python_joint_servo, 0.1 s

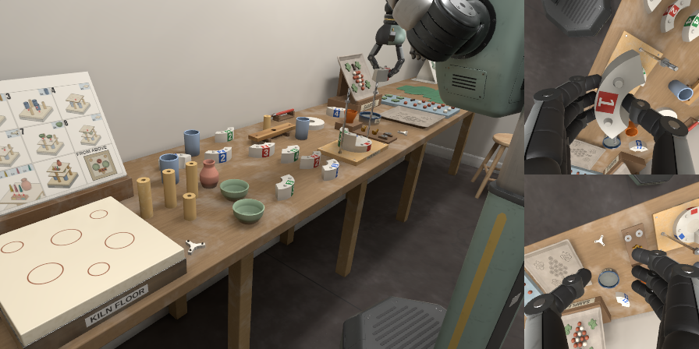R joints -28 138 27 105 -68 37 45, 501 -369 352, 0 0 -100, 0 100 0, 49, tips 0 -35 144, 23 33 146, 0 33 146, -23 33 146. L joints 127 5 -105 105 -68 33 50, 423 -48 324, -1 0 -100, 79 61 -1, 26, tips 0 20 143, 23 -20 146, 0 -23 146, -23 -20 146. Torso joints 757. Base. Camera -412 1003 536, 74 -51 -44, -55 -84 5
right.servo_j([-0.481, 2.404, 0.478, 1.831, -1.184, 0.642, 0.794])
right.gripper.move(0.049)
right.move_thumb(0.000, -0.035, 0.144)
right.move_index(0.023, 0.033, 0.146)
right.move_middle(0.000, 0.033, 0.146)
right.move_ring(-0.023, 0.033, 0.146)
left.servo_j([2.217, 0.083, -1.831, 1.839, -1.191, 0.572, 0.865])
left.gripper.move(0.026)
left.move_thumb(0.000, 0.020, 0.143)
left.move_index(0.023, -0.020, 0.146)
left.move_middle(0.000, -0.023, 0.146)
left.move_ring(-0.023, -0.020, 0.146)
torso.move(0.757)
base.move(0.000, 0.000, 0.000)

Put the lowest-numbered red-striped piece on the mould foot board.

right.servo_j([-0.481, 2.404, 0.476, 1.830, -1.184, 0.641, 0.792])
right.gripper.move(0.050)
right.move_thumb(0.000, -0.035, 0.145)
left.servo_j([2.218, 0.083, -1.831, 1.838, -1.191, 0.573, 0.864])
left.gripper.move(0.011)
left.move_thumb(0.000, -0.002, 0.134)
left.move_index(0.023, -0.008, 0.142)
left.move_middle(0.000, -0.007, 0.141)
left.move_ring(-0.023, -0.009, 0.142)
